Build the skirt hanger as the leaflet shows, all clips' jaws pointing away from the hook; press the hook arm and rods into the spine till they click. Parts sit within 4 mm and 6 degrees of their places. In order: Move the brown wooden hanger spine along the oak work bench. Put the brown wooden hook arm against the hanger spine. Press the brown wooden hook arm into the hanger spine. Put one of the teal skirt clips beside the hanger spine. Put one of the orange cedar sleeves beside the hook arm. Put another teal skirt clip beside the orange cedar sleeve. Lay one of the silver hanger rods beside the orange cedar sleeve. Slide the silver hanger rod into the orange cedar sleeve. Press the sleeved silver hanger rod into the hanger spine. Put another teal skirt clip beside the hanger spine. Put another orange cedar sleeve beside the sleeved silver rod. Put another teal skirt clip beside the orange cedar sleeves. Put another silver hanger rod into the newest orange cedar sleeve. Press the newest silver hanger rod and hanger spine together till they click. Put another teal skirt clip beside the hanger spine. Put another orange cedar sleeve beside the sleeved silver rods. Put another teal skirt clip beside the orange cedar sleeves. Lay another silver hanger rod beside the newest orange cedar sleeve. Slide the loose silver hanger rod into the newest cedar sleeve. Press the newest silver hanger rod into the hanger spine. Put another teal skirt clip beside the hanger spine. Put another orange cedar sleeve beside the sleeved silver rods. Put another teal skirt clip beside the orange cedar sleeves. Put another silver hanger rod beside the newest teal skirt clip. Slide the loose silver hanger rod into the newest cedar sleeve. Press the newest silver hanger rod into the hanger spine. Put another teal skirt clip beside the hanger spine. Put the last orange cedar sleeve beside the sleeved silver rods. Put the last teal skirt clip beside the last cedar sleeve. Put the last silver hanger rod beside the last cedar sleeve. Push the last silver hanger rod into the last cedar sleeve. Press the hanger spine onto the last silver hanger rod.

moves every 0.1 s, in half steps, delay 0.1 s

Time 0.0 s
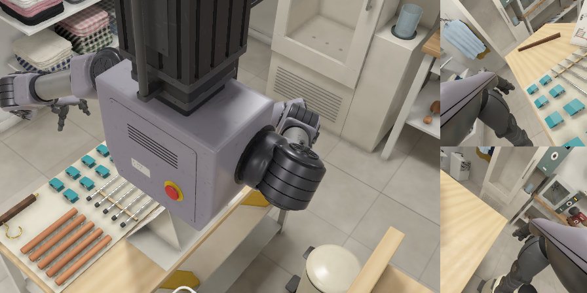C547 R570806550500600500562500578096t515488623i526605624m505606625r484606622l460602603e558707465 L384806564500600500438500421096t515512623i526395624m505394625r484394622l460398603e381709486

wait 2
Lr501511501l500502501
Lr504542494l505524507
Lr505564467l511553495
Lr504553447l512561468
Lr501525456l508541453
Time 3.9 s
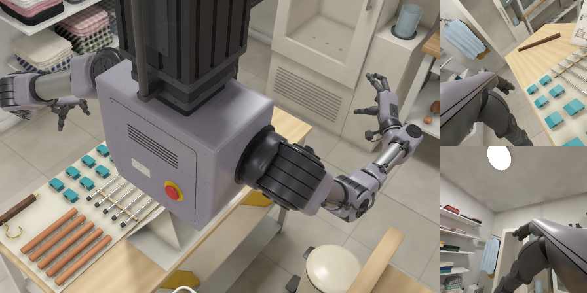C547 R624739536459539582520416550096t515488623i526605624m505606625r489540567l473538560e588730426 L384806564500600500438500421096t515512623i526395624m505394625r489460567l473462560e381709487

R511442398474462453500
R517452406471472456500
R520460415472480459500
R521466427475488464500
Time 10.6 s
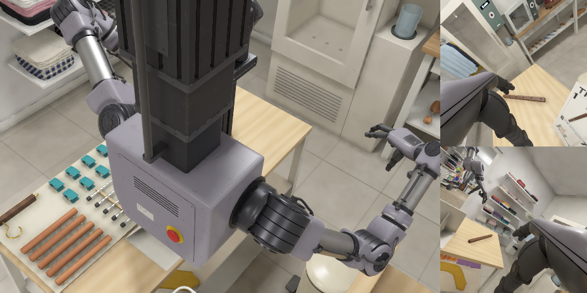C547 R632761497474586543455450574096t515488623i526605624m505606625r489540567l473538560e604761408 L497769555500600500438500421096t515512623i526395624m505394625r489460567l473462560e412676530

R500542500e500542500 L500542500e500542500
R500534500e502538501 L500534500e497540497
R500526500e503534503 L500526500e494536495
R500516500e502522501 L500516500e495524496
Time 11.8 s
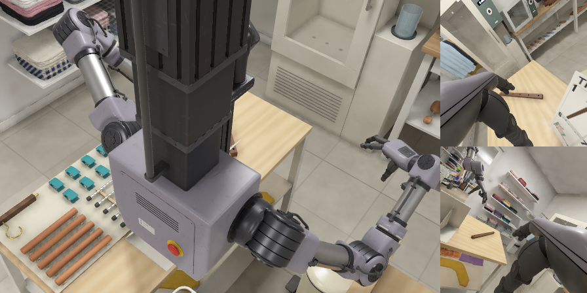C547 R632772497474586543455450574096t515488623i526605624m505606625r489540567l473538560e604773409 L497780555500600500438500421096t515512623i526395624m505394625r489460567l473462560e411688529

E417512
E387517
E366520
E359521
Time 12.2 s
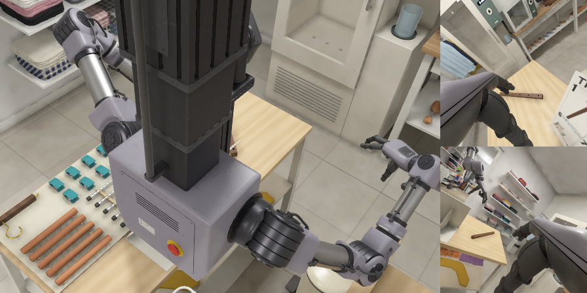C547 R632772497474586543455450574096t515488623i526605624m505606625r489540567l473538560e604773409 L497780555500600500438500421096t515512623i526395624m505394625r489460567l473462560e411688529

E363520
E380517
E408513
E444508
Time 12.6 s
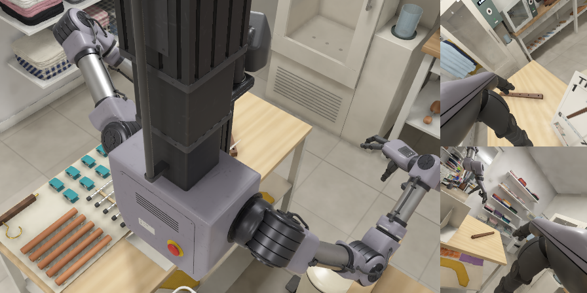C547 R632772497474586543455450574096t515488623i526605624m505606625r489540567l473538560e604773409 L497780555500600500438500421096t515512623i526395624m505394625r489460567l473462560e411688529

hold
hold
hold
hold
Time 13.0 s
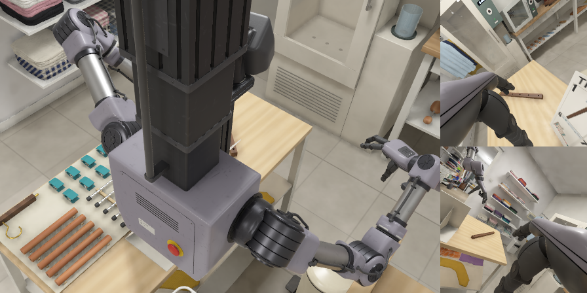C547 R632772497474586543455450574096t515488623i526605624m505606625r489540567l473538560e604773409 L497780555500600500438500421096t515512623i526395624m505394625r489460567l473462560e411688529

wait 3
B501506495
B504517485
B507530474
B509542464
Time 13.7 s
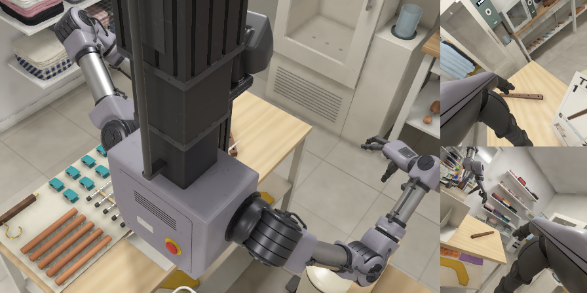C547 R632772496475587543457450575096t515488623i526605624m505606625r489540567l473538560e599773409 L498781558500600500436500423096t515512623i526395624m505394625r489460567l473462560e412688538

B511551456
B513557450
B514559449
B514559449
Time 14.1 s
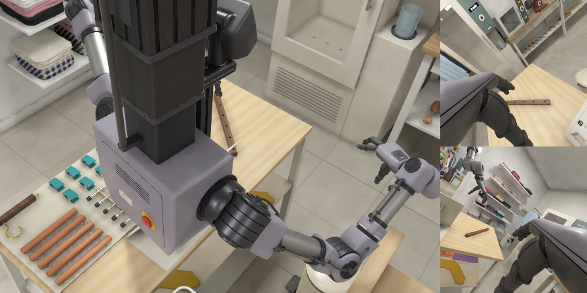C547 R627772495480586546466450580096t515488623i526605624m505606625r489540567l473538560e587773412 L502780572500600500427500431096t515512623i526395624m505394625r489460567l473462560e414688560

B514556451
B512550456
B509541464
B507530474
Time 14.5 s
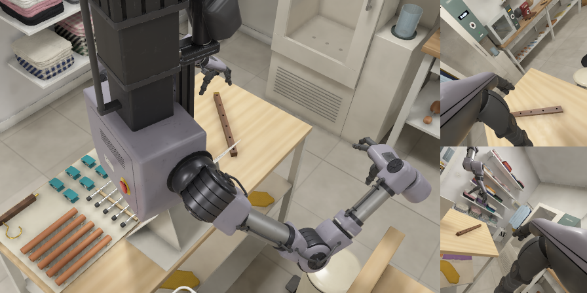C547 R622772494487586549478450584096t515488623i526605624m505606625r489540567l473538560e570773418 L510780590500600500418500443096t515512623i526395624m505394625r489460567l473462560e421688590

B504517485
hold
hold
hold
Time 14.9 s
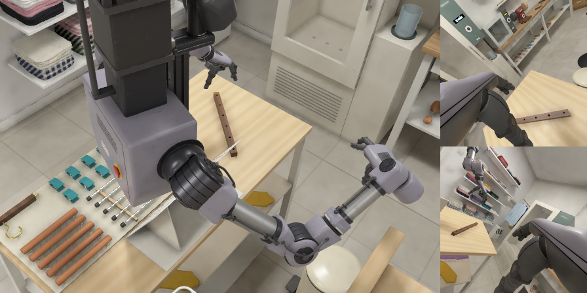C547 R620772494490586549483450585096t515488623i526605624m505606625r489540567l473538560e564773420 L514780595500600500415500447096t515512623i526395624m505394625r489460567l473462560e424688600

hold
hold
hold
hold
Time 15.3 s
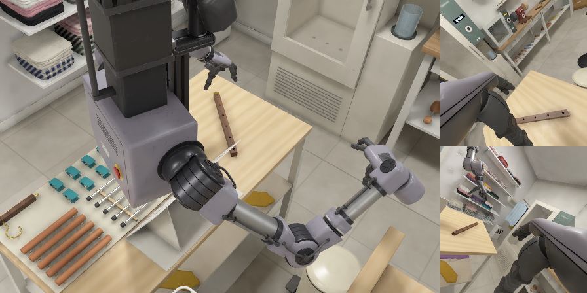C547 R621772493490586549483450585096t515488623i526605624m505606625r489540567l473538560e564773420 L514780595500600500415500447096t515512623i526395624m505394625r489460567l473462560e424688600

L500500503
L500498508501500499500
L500494520503498497500
L499490534507498496500
L496488545509498494500
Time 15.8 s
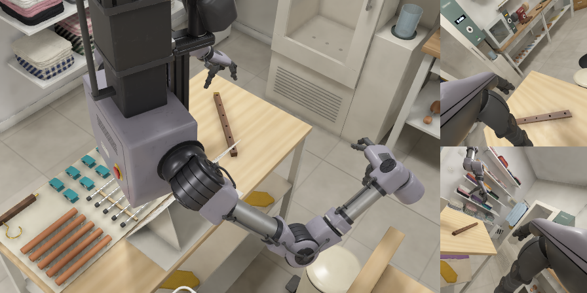C547 R621772493490586549483450585096t515488623i526605624m505606625r489540567l473538560e564773420 L514780597501600501415501447096t515512623i526395624m505394625r489460567l473462560e423690600

L492488555510496493500
L489488563511494495500
L485488570511494495500
L479492576511494495500
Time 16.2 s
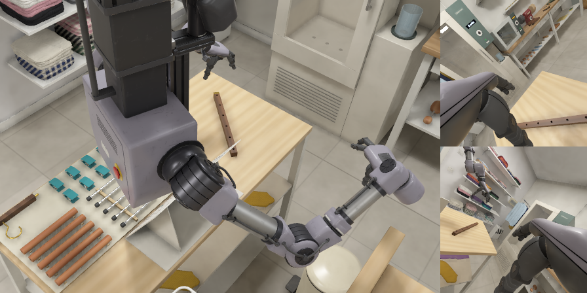C547 R620772493490586549483450585096t515488623i526605624m505606625r489540567l473538560e564773420 L512777609505600508417509445096t515512623i526395624m505394625r489460567l473462560e413698600

L472500577513492496500
L468508576511492497500
L463518571510492499500
L463530566507492502500
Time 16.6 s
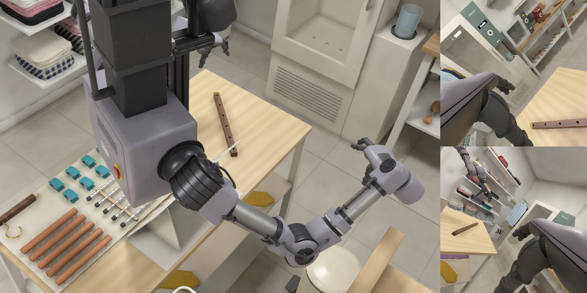C547 R621772494490586549483450585096t515488623i526605624m505606625r489540567l473538560e564773420 L506777626507598517420516442096t515512623i526395624m505394625r489460567l473462560e402716598

L464542557503494503500e481610474
L467552546500496503500e489628469
L474566531499498504500e502628462
L483574519494502506500
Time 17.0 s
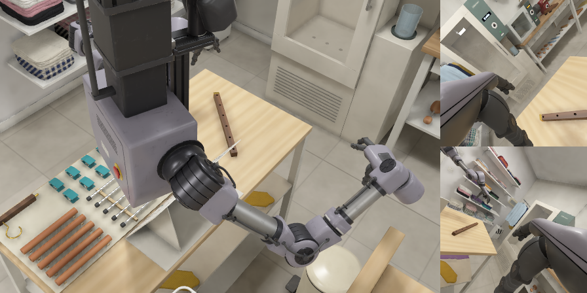C547 R620772494490586549483450585096t515488623i526605624m505606625r489540567l473538560e564773420 L498786639505598519423516439096t515512623i526395624m505394625r489460567l473462560e397741593

L496582504491506506500
L509584492491510506500
L522582476490512504500
L533580468487516504500
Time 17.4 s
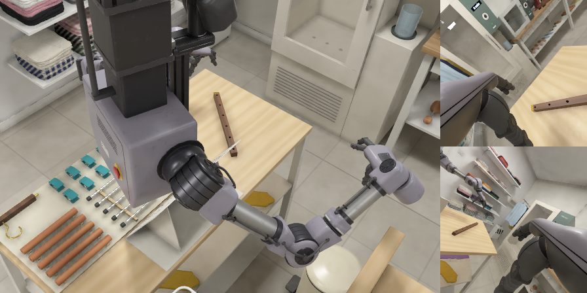C547 R620772494490586549483450585096t515488623i526605624m505606625r489540567l473538560e564773421 L497803640502599513420509441096t515512623i526395624m505394625r489460567l473462560e403766583

L542576463489520503500
L547564460491522503500
L550556457493524504500
L553546460494526503500
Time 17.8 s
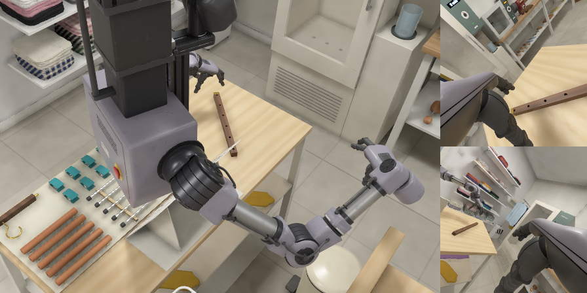C547 R621772493490587549483450585096t515488623i526605624m505606625r489540567l473538560e564773421 L506820632501600504412503453096t515512623i526395624m505394625r489460567l473462560e418784573

L553534463496526501500
L549526467497524500500
L540518472500520500500
L530512479500516500500
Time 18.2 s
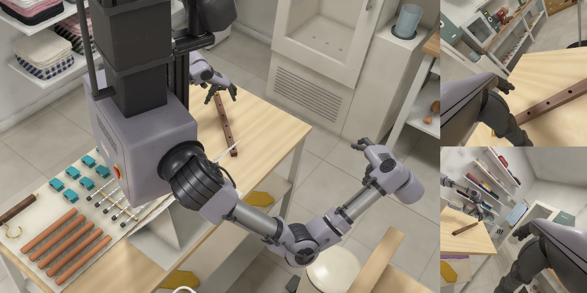C547 R621772493490587549483450585096t515488623i526605624m505606625r489540567l473538560e564773421 L517828624500600500404500471096t515512623i526395624m505394625r489460567l473462560e432791567

L520508486500510500500
L509504494500504500500
hold
hold
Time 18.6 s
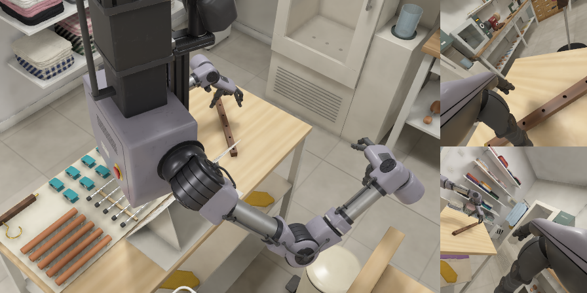C547 R621772493490586549483450585096t515488623i526605624m505606625r489540567l473538560e564773421 L522830620500600501402500479096t515512623i526395624m505394625r489460567l473462560e438793565

Rt500502501i500499501m500498500 Lt500498501i500501501m500502500
Rt500505501i500495501m500495500 Lt500495501i500505501m500505500
Rt500504501 Lt500492501i499508501m500508500
Rt500504501i500496500m500495500 Lt500490501i499509500m500510500
Rt500506500i500501499m500495500 Lt500490500i499506499m500511500
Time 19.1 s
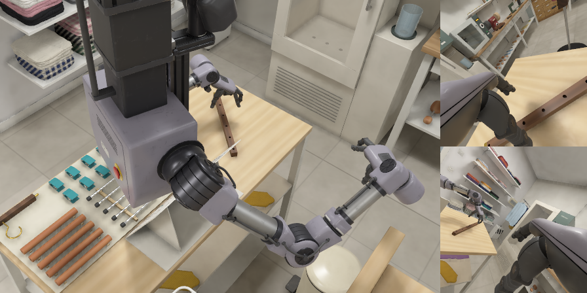C547 R621772493490586549483450585093t515492624i525597627m505602625r489540567l473538560e564773420 L522830620500600500402500479089t515506624i525404627m505400625r489460567l473462560e438793565

Rm500495500 Lt500489500m500511500
Rt500505500m500495500 Lt500489500i500504499m500511500
Rt500505500m500495500 Lt500489500i499507499m500511500
Rt500506500m500495500 Lt500489500i499509500m500512500
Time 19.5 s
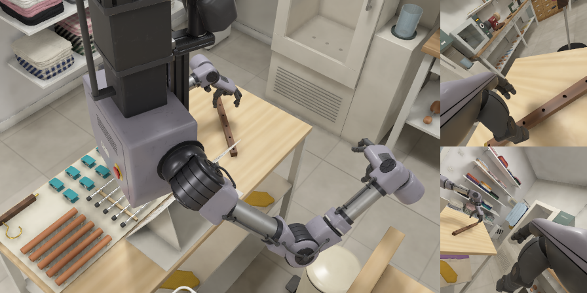C547 R621772493490586549483450585083t515498624i525595627m505597625r489540567l473538560e564773420 L522830620500600500402500479069t515494624i525409626m505412625r489460567l473462560e438793565

Ri501508498m500495500 Lt500490500i499510500m500505500
Rt500505500m500495500 Lt500497500i499510500m500505500
Rt500505500m500495500 Lt500498500i500505500m500503500
Rt500505500m500495500 Lt500498500i500504500
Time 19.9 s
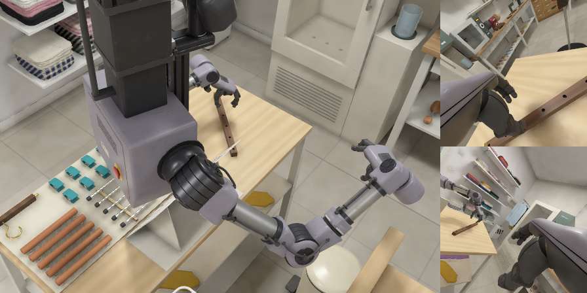C547 R621772493490586549483450585076t515505624i526602626m505590625r489540567l473538560e564773420 L522830620500600500402500479046t515483624i523422625m505422625r489460567l473462560e438793565

Rt500505500m500495500 Lt500493499i500503499m500503499r500500499l500500499
Rt499504500m500495500 Lt499500500i500501500m500501500l500501500
Rt499504500m500495500 Lt500498500i500502500m500502500l500500501
Rt500504500m500495500 Lt500502500i500500501m500499500l500500501
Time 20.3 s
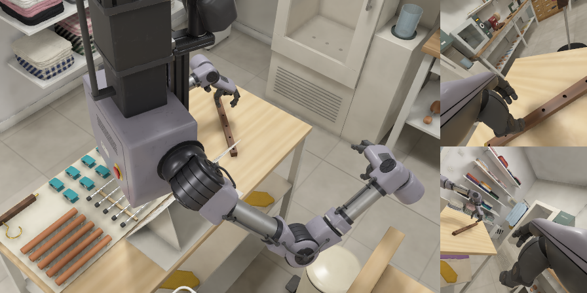C547 R621772493490586549483450585069t515510624i526603625m505584625r489540567l473538560e564773420 L522830620500600500402500479040t515480624i523425625m505425625r489460566l473463559e438793565

Rt500504500m500495500 Lt500501500
Rm500495500 Lm500499500
Rt500503500m500495500
Rt500503500m500495500
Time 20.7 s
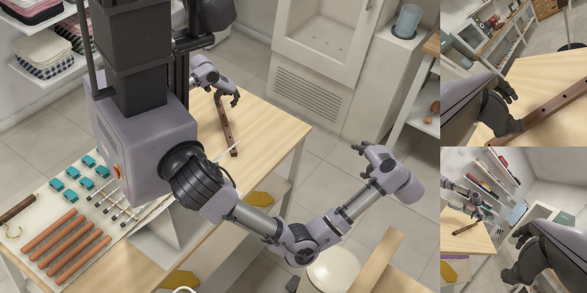C547 R621772493490586549483450585062t515514624i526603625m505578625r489540567l473538560e564773420 L522830620500600500402500479041t515481624i523425626m505425625r489460566l473463560e438793565

Rm500495500
Rt500502500m500495500
Rt500502500m500495500
Rt500502500m500495500
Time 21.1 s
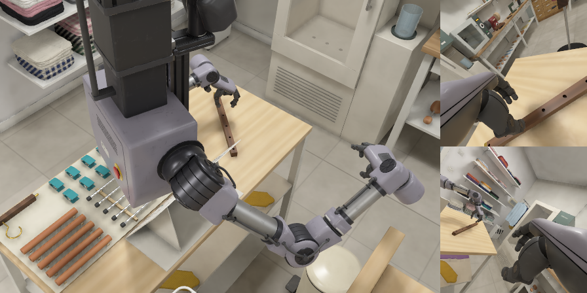C547 R621772493490586549483450585056t515517624i526603625m505572625r489540567l473538560e564773420 L522830620500600500402500479041t515481624i523425626m505425625r489460566l473463560e438793565

Rt500502500m500495500
Rt500503500m500495500
Rm500495500
Rt500503500m500495500
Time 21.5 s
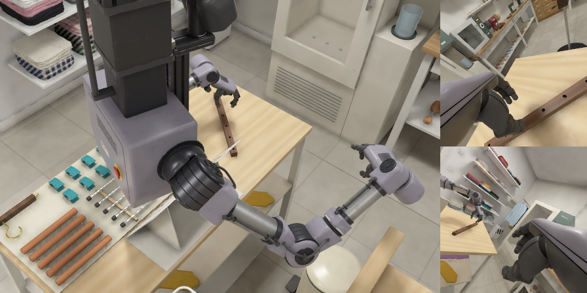C547 R621772493490586549483450585051t515519624i526603625m505566625r489540567l473538560e564773420 L522830620500600500402500479041t515481624i523425626m505425625r489460566l473463560e438793565

Rm500495500
Rt500503500m500495500
Rm500495500
Rt500503500m500495500
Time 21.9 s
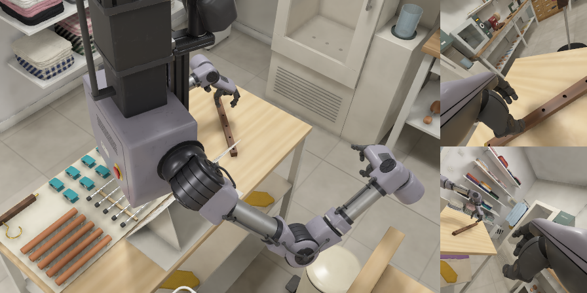C547 R621772493490586549483450585045t515522624i526603625m505560625r489540567l473538560e564773420 L522830620500600500402500479041t515481624i523425626m505425625r489460566l473463560e438793565

Rt500503500m500495500
Rt500503500m500495500
Rt500503500m500495500
Rt500503500
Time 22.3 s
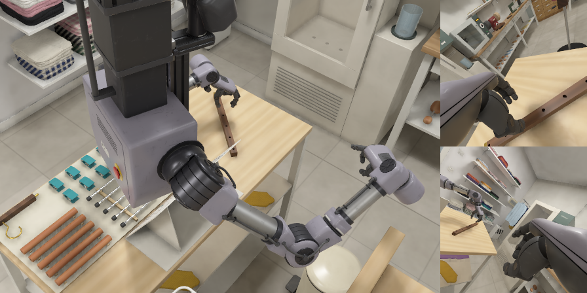C547 R621772493490586549483450585038t515525624i526603625m505553626r489540567l473538560e564773420 L522830620500600500402500479041t515481624i523425626m505425625r489460566l473463560e438793565

Rt500503500
Rt500503500
Rt500503500
Rt500503500
Rt500503500
Rt500503500
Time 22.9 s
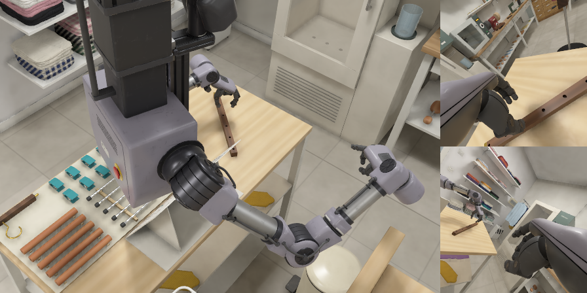C547 R621772493490586549483450585032t515530624i526603625m505551625r489540567l473538560e564773420 L522830620500600500402500479041t515481624i523425626m505425625r489460566l473463560e438793565

Rt500503500
Rt500503500
Rt500503500
Rt500503500
Rt499503500
Rt499503500
Rt500503500
Rt500504500
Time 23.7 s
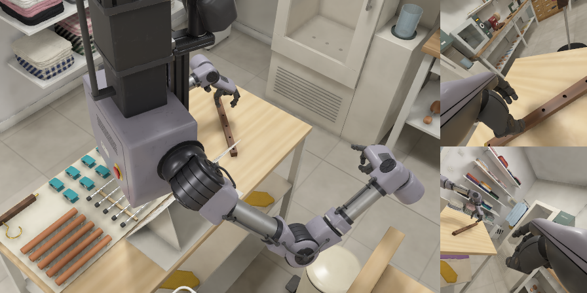C547 R621772493490586549483450585024t515538624i526603625m505551625r489540567l473538560e564773420 L522830620500600500402500479041t515481624i523425626m505425625r489460566l473463560e438793565

hold
Rt500504500
Rt500502499i500498500m500498499r500500499
Rt501513495i499492502m500493496r500501498l500500498
Rt500502500i500498500m500499500r500500499l500499500
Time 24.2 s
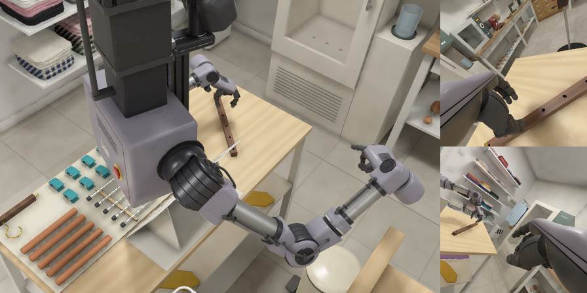C547 R621772493490586549483450585020t515542624i526601626m505550625r489540566l473538559e564773420 L522830620500600500402500479041t515481624i523425626m505425625r489460566l473463560e438793565

Ri500497499l500500501 L501504499
Ri500499499m500501500r500500501l500500501 L501524499
Ri500497500 L500548500
Ri500495500 L500558500
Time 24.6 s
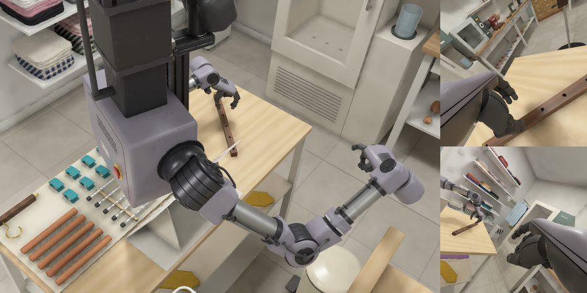C547 R621772494490586549483450585016t515543625i525597625m505551626r489540566l473537560e564773421 L522834620500600500402500479041t515481624i523425626m505425625r489460566l473463560e438793564

L500556500
Ri500496500m500499500 L500534500
Ri500495500
hold
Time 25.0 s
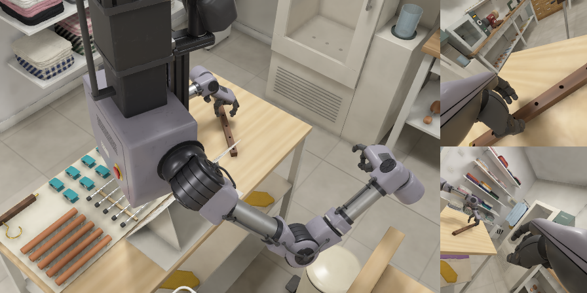C547 R621772493490586549483450585014t515543625i525592626m505551626r489540566l473537560e564773420 L522843620500600500402500479041t515481624i523425626m505425625r489460566l473463560e440795561

Ri500496500
Ri500496500
Ri500496500
Ri500495500
Ri500495500
Ri500495500
Ri500495500
Ri500495500
Ri500495500
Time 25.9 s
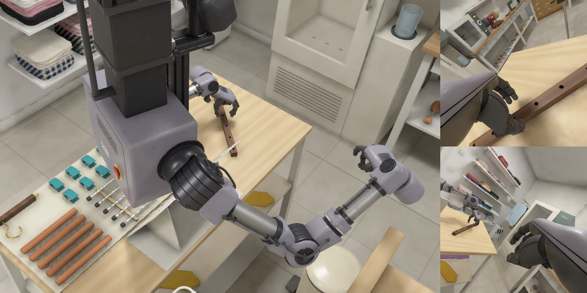C547 R621772493490586549483450585007t515543625i523579626m505551626r489540566l473537560e564773420 L522843620500600500402500479041t515481624i523425626m505425625r489460566l473463560e440795561

Ri500495500
Ri499495500 L500514500499502499500
Ri499495500 L500534497
Ri499495500 L501546496
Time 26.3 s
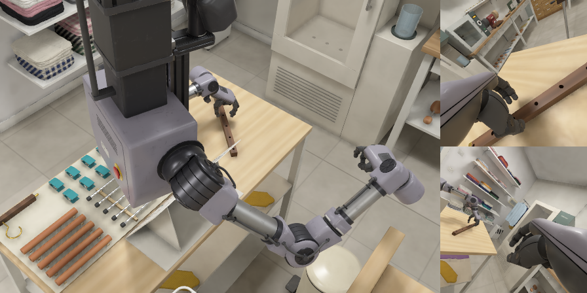C547 R621772494490586549483450585005t515543625i523574626m505551626r489540566l473537560e564773420 L522844620500600500402500480041t515481624i523425626m505425625r489460566l473463560e440795561

Ri499494500 L500546497
Ri499494500 L500532500
Ri499494500 L500514500
Ri499494500
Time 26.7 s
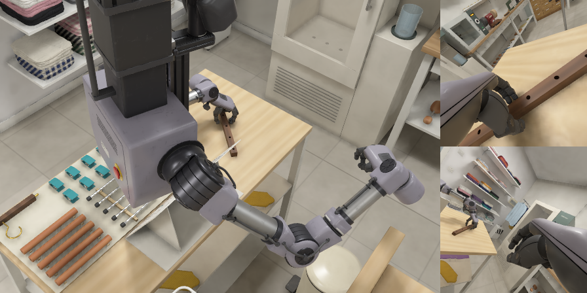C547 R621772493490586549483450585000t515543625i522566626m505551626r489540566l473537560e564773420 L522854620501600500402500480041t515481624i523425626m505425625r489460566l473463560e443796559

Ri499494500
Ri499494500 Li500502499
Ri499494500 Lt500496500i499506499m500503500
Ri499494500 Lt500495500m500505500
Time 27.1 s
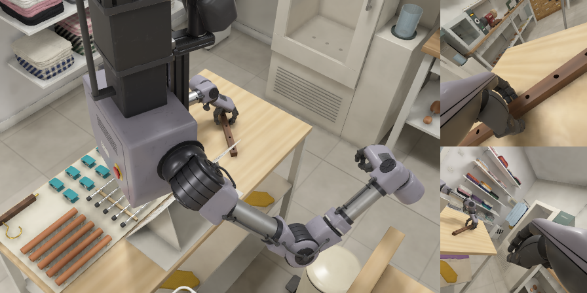C547 R621772493490586549483450585000t515543625i522560626m505551626r489540566l473537560e564773420 L522854620501600500402501480041t515481624i523425626m505425625r489460566l473463560e443796559

Ri499493500
Rt500508497i500495498m500496498r500500499 Lt500496500i500504500m500505500
Rt500504499i500498499m500498499r500500497l500500498 Lt500496500m500505500
Rt500503499 Li500503500
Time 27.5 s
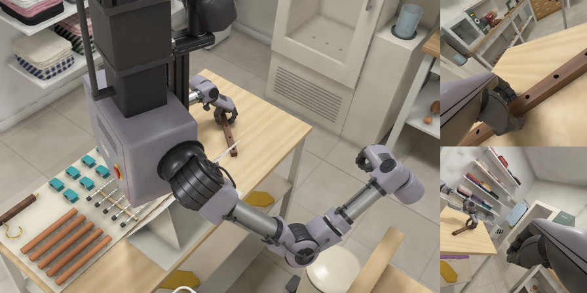C547 R621772493490586549483450585000t515543625i521554626m505551626r489540566l473537560e564773420 L522854620501600500402501480031t515477624i522431625m505430625r489460566l473463560e443796559

Rt500504499i500498499m500498499 Lt500496500i500504500m500505500
Rr500500498l500501498 Lt500496500m500505500
Lt500496500i500504500m500505500
Rt500503499 Lt500495499i500502500m500502499l500500499
L500502500499500501500t501484495i500506498m500506497r500499498l500500498
